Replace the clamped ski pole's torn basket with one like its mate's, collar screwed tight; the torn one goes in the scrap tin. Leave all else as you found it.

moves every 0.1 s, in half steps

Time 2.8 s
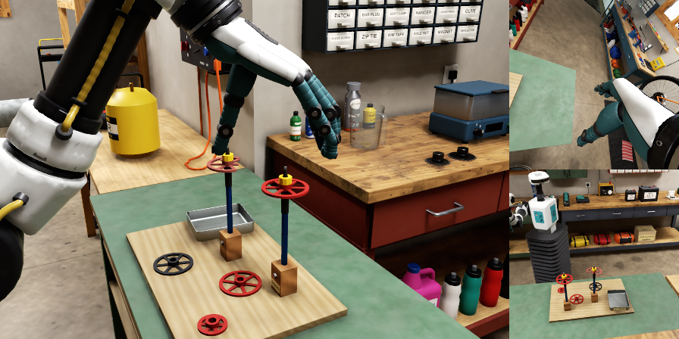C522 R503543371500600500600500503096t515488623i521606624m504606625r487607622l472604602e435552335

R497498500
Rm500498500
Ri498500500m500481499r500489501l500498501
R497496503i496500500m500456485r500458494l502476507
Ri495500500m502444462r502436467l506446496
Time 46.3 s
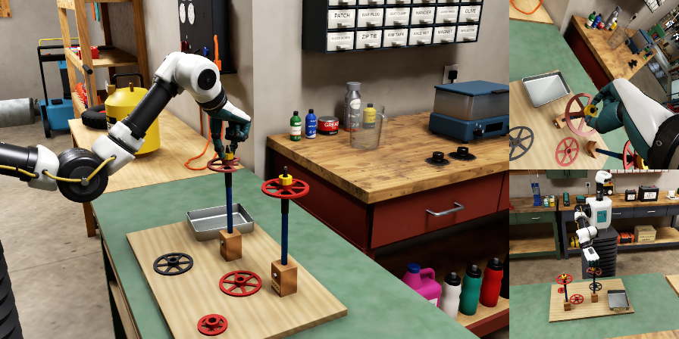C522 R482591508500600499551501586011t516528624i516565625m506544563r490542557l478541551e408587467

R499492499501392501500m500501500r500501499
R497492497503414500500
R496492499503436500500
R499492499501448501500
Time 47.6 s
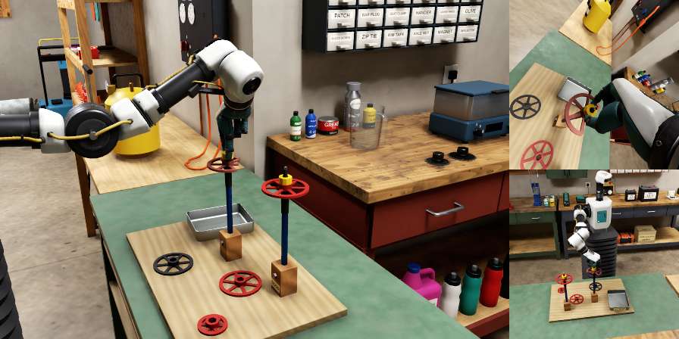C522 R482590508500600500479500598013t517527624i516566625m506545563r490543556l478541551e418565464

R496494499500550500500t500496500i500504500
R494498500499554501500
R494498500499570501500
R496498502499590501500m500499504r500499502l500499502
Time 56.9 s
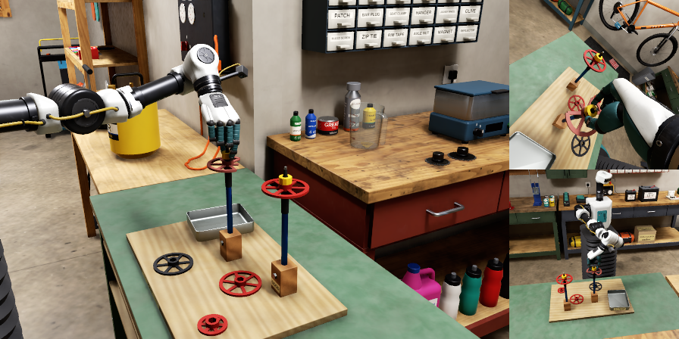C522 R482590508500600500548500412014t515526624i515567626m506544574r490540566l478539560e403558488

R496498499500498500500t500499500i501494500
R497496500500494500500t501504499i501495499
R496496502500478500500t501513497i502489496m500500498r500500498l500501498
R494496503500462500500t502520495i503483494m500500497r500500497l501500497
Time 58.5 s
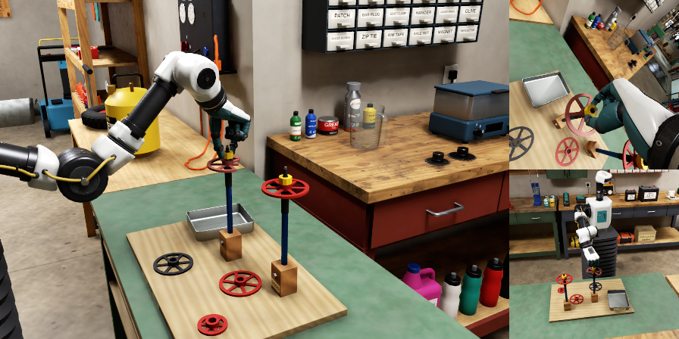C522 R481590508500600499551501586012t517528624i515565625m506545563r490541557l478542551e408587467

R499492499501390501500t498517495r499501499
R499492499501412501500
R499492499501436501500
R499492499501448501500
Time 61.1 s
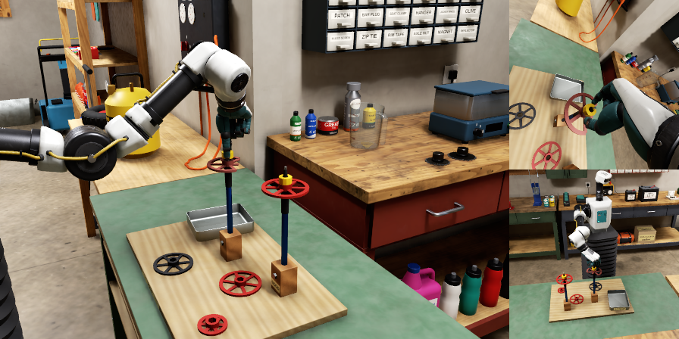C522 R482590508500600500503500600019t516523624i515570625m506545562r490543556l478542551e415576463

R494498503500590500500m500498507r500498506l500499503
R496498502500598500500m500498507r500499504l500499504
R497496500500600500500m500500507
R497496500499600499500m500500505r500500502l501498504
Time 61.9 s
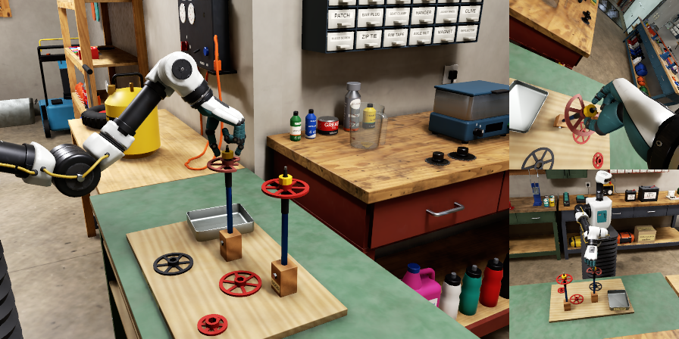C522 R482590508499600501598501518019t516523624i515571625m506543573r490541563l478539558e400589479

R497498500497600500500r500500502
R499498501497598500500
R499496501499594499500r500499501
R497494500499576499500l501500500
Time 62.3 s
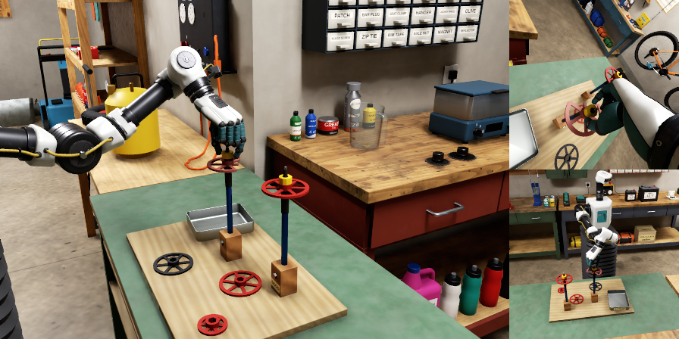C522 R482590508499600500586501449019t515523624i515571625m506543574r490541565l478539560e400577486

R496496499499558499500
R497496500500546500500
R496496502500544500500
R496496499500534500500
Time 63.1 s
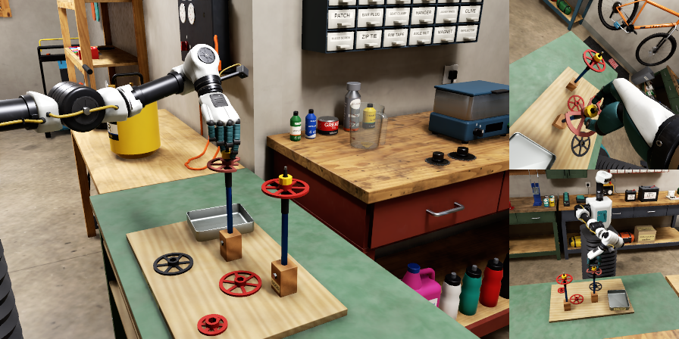C522 R482590508500600500547500412019t515523624i515571625m506543574r490540566l479539560e403557488

R494496500500498500500t500505500i500495500
hold
R494496500500498500500i500495500
Rt500501500i500495500
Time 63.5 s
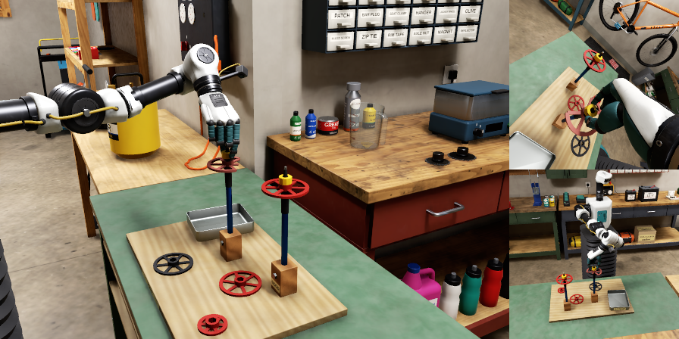C522 R482590508500600500548500412014t515526624i515567626m506543574r490540566l479539560e403558488

R496496499500498500500t500499500i500494500
R497496500500494500500t500504499i500495499
R497496500500480500500t501512497i502489496m500500497r500501498l500500498
R496496502501462499500t502519495i503484494r500500497l501500497
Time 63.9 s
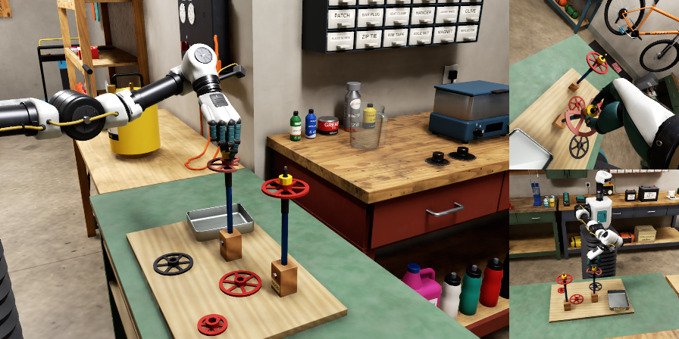C522 R482590508499600500557500418012t515527624i515565625m507543573r490540565l479539559e403562488

R494496500501452499500t502519494i503483494m500500497
R496496499500452500500m500500497r500500497l501501497
R497496500500444500500t501518495m500500497r500500497
R497494500500422500500m500500497l500500498
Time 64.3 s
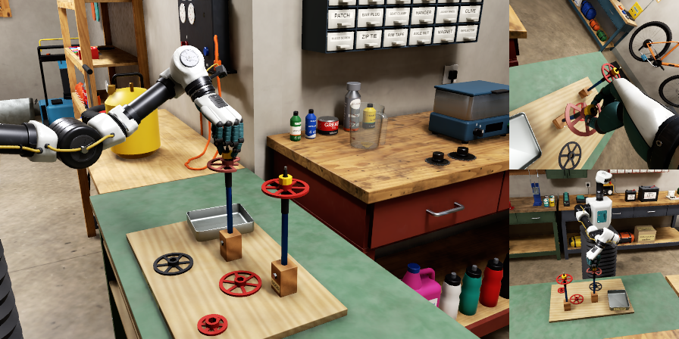C522 R482590508499600500584501446011t516528624i515565625m507543569r490540561l479540555e400577486

R497494500500404500500m500500497r500500497l500500498
R496494499500392500500
R496494499501388499500m500500497r500501497l500501498
R497494500501386499500
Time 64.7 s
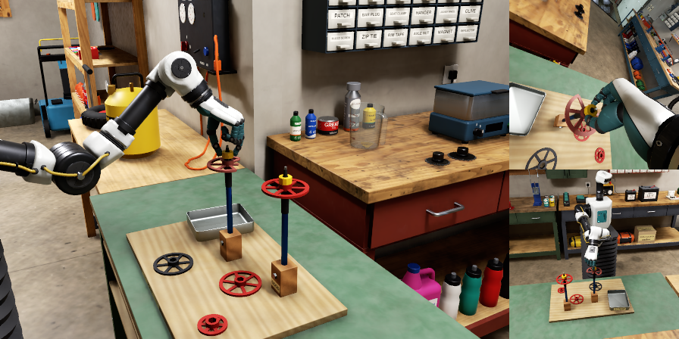C522 R482590508499600500598501520011t516528624i515565625m507544566r490541558l479540553e400588479

R497494500500384500500i503482494m500500497r500501498l500501498
R497492500500384500500
R499492499500384500500
R499492499501384501500t499518494m500501499r500501499l500501499
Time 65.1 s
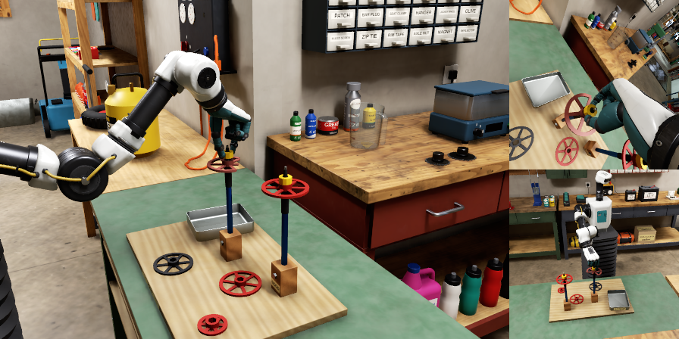C522 R482590508500600499560501580011t516528624i516565625m507544564r490541557l478541552e409587467

R497492500501390501500
R496492499503414500500
R496490499503436500500r499501499
R499492499501448501500
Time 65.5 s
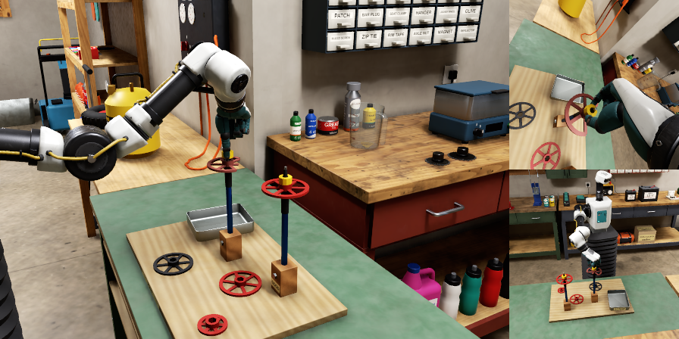C522 R482590508500600500495500600011t516528624i516565625m507544563r490542556l478542551e416574463

R499492499499450501500
R497490500500462500500
R496490499500480500500
hold
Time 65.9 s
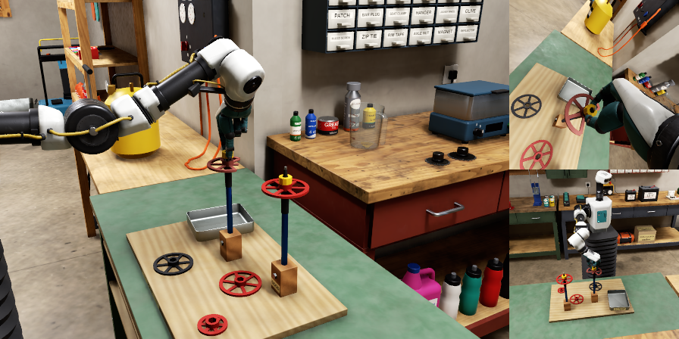C522 R482590508500600500473500596011t516528624i516565625m507544563r490543556l478542551e418561464

hold
R494496500500500500500
hold
hold
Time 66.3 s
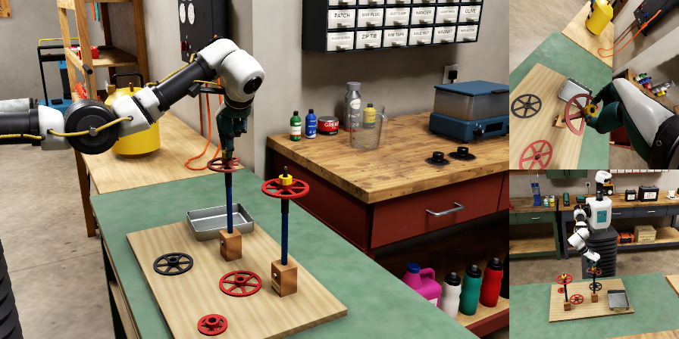C522 R482590508500600500473500596011t516528624i516565625m507544563r490543556l478542551e418561464

hold
R496496502500500500500
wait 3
Rt500517495i502483495
R497494500t500508498i501492498
R499490499499506499500t500499500i500501500
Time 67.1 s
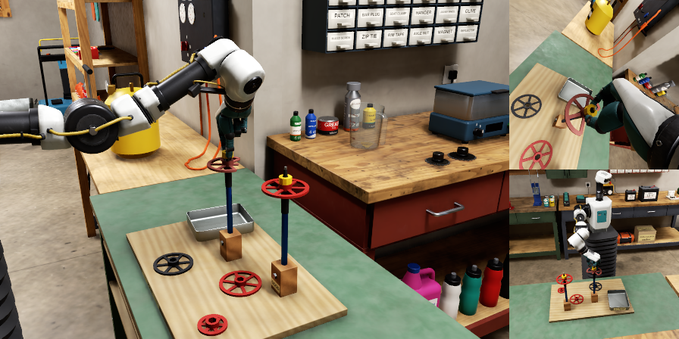C522 R482590508500600500473499596011t516528624i516565625m507544563r490543556l478542551e418561464

R499492499499524499500t500498500i500502500
R496492499500540500500t499496500i500504500
R494498497499548501500
R496498499499554501500
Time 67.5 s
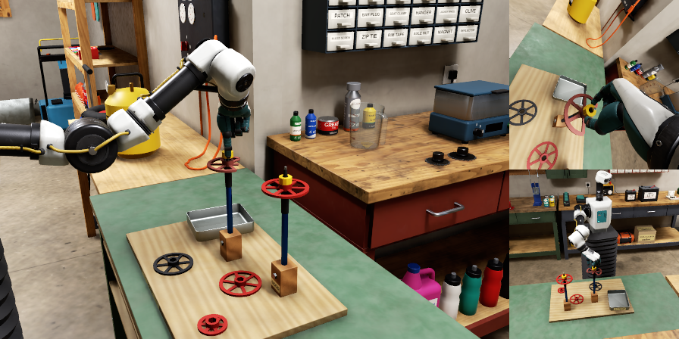C522 R482589508500600500496500600017t515525624i516569626m507545563r490543556l478542551e417572463

R496498502500570500500m500500501r500500501l500500501
R496498502500590500500t500499500m500499505r500500503l501498504
R496498502500600500500i499501500m500500506r500499504l500499503
R496498502500600500500m500500506r500498507l501498505
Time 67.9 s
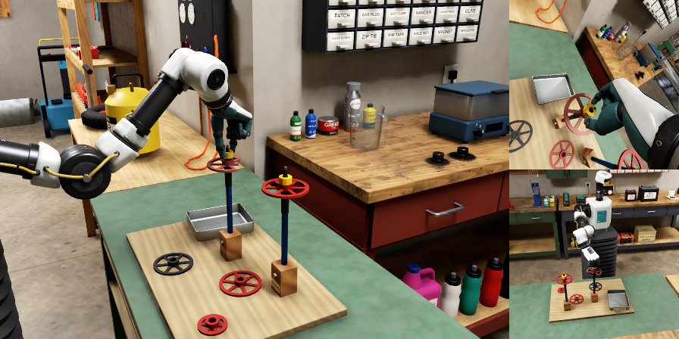C522 R482589508500600500553500585018t515523624i516570626m507544567r490542559l478540554e410586465

R496498502499600499500m500500506l500500503
R496498502497602500500m500500502r500501504l500500503
R496498502497600500500m499500502r500500502l500500502
R497498500497600500500m499500502r500500502
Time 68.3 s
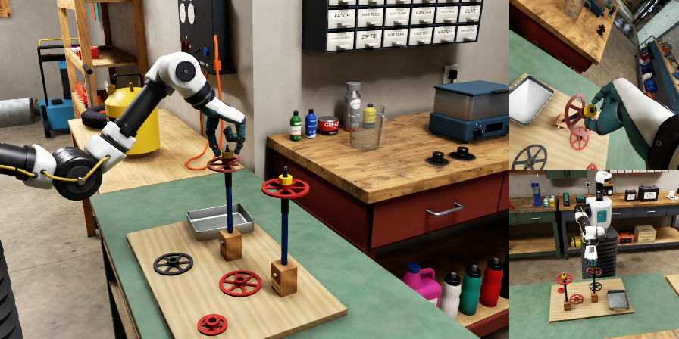C522 R482590508499600501596500528019t515523624i515571626m507544571r490541564l478540557e401590476

R499498501497602500500l501500501
R499498501497600500500m500500502l501500501
R496498502497598500500
R496496502499596499500
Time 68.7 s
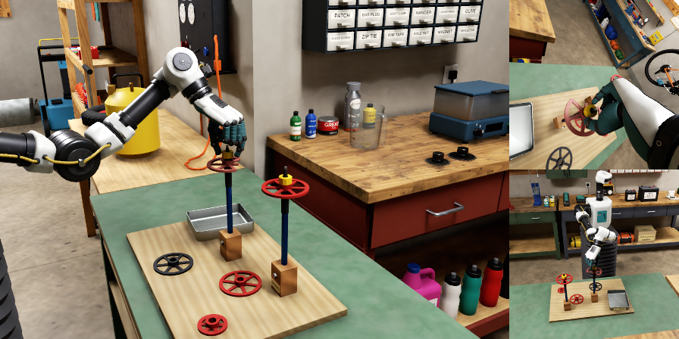C522 R482590508499600500591501458019t515523624i515571626m506544574r490541566l479540559e399581485

R497496500499578499500l500499501
R497496500499558499500
R497496500500548500500
R497496500500544500500
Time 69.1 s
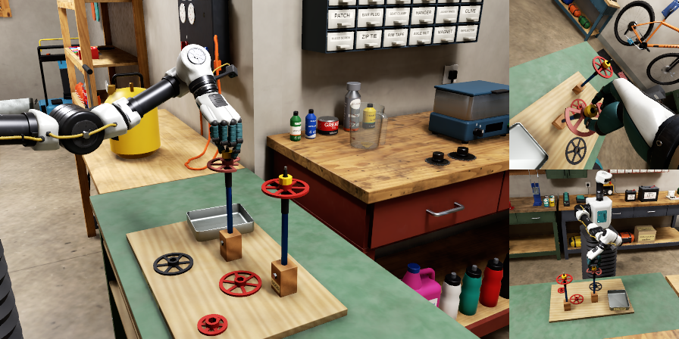C522 R482590508500600499565500424019t515523624i515571626m506544574r490541566l478539560e401567488

R496496499500536500500
R496496499500520500500
hold
hold
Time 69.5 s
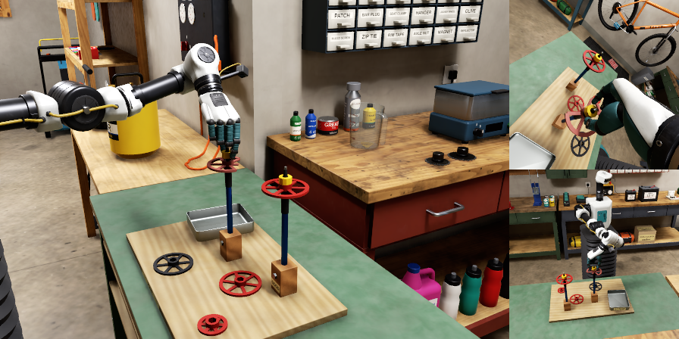C522 R482590508500600499547500412019t515523624i515571626m506544574r490541566l478539560e403557488

hold
Rt500504500i500494500
hold
R494496500501498499500t500504500i500494500
Rt499499500i500494500
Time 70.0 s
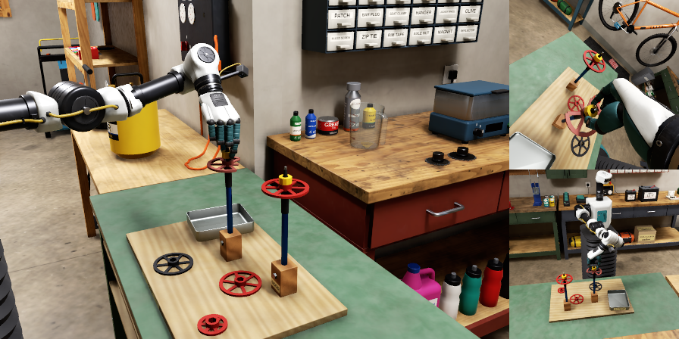C522 R482590508500600500548500412014t515526624i515567626m506544574r490541566l478539560e403558488

R494498500500498500500t500503500i500495499
R496496499500494500500t500508498i501491497m500500498r500500498l501501498
R496498502500478500500t501514497i502487496m500500497r500500497
R496496502500462500500t501515496i503485495l501501497
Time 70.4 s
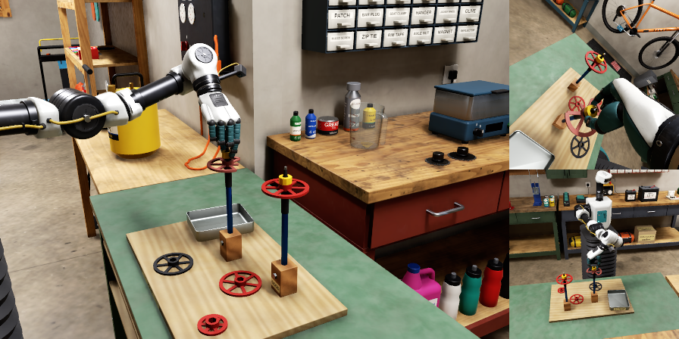C522 R482590508500600500554500416012t516527624i515565625m506544572r490541564l479539558e402563488

R494496500500454500500t500516496i502484495m500500497r500500497l501500497
R496496499500452500500i502483495m500500497r500500497
R496494499500442500500t500516495i502482494m500500497l500500498
R496494499500422500500t500518495i503481494m500500497r500500497l500500498
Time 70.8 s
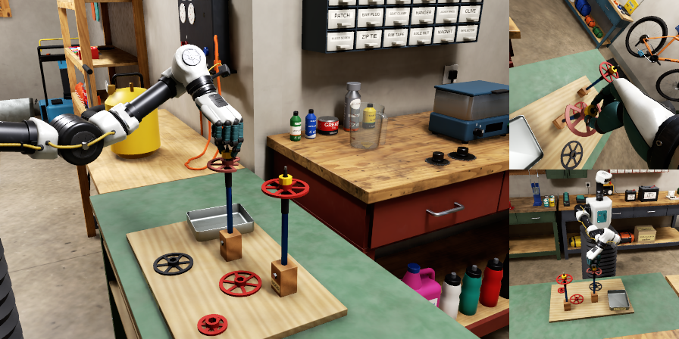C522 R482590508499600500577501436012t516527624i515564625m506544569r490541561l479540555e400576486

R496494499500404500500m500500497l500500498
R496494499500392500500m500500497r500501497l500501498
R496494499501388499500
R497492497501386499500t499517495m500500497r500501498l500501498
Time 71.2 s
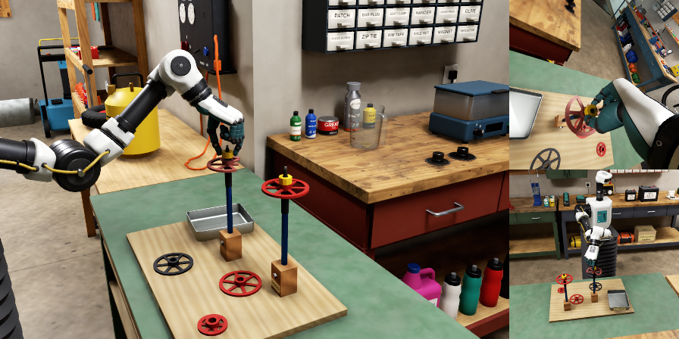C522 R482590508499600500599501510011t517528624i515565626m506544566r490541558l478540553e400588479

R497492497500386500500
R499492499500384500500
R499490499500384500500t498517495m500501499r500501499l500501499
R499490499501384501500
